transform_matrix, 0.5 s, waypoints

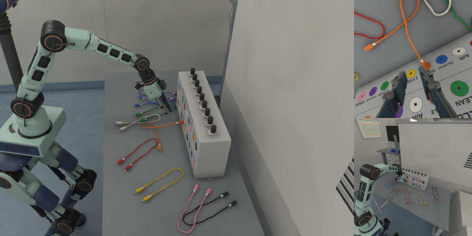R 620 159 1004, 46 3 -89, -4 100 1, 29. Base. Camera 778 -1038 1972, -7 76 -64, 99 14 5
matrix: -0.887 -0.043 0.459 0.620 -0.032 0.999 0.032 0.159 -0.460 0.014 -0.888 1.004; gripper: 0.029
base: 0.000 0.000 0.000

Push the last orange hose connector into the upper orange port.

matrix: -0.794 0.568 0.215 0.597 0.551 0.823 -0.139 0.108 -0.256 0.008 -0.967 1.033
